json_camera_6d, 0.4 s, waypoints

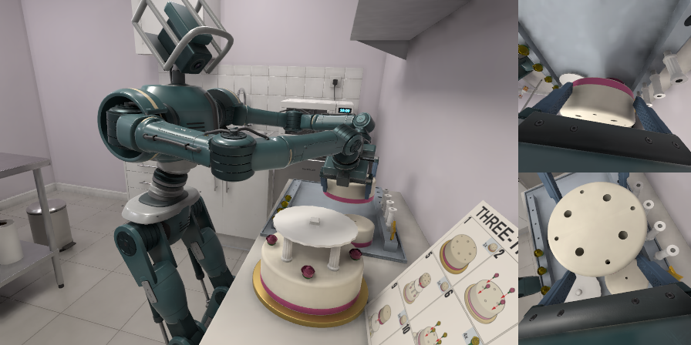R 257 55 846, 22 65 73, 90 15 -40, 110. L 318 18 966, -27 93 -24, 89 16 -42, 110. Base. Camera 438, 4 -95 -30
{"right": {"position": [0.257, 0.055, 0.846], "rotation": [0.366, -0.749, 0.553, 0.904, 0.146, -0.402], "gripper": 0.110}, "left": {"position": [0.318, 0.018, 0.966], "rotation": [0.354, 0.327, 0.876, 0.894, 0.155, -0.420], "gripper": 0.110}, "base": [0.000, 0.000, 0.000]}

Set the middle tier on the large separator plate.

{"right": {"position": [0.217, 0.034, 0.756], "rotation": [0.365, -0.753, 0.547, 0.905, 0.150, -0.397], "gripper": 0.110}, "left": {"position": [0.270, 0.000, 0.869], "rotation": [0.353, 0.337, 0.873, 0.892, 0.158, -0.422], "gripper": 0.109}, "base": [0.000, 0.000, 0.000]}
